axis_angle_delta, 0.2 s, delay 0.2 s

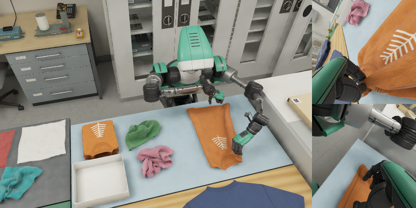R 331 129 871, -10 1 -99, -5 100 2, 32, tips 15 14 125, 15 79 125, 7 43 74, -10 40 66, -22 39 60. L 722 125 865, 29 2 -96, -6 100 0, 0, tips 10 -49 120, 18 -58 125, 2 -58 126, -12 -51 121, -28 -53 109. Base. Camera 1444 -477 2077, -69 13 -71, 19 98 -1

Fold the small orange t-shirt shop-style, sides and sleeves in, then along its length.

right position: 0.1 1.4 -1.0; gripper: 3.2; thumb: 0.0 0.1 0.0; index: 0.0 0.0 0.0; middle: 0.0 0.0 0.0; little: 0.0 0.0 0.0
left position: 0.0 0.0 0.0; thumb: 1.0 -2.6 -1.5; index: 0.2 2.0 -0.9; middle: 0.2 1.2 -0.6; ring: 0.0 -0.1 0.0; little: 0.0 0.0 0.0
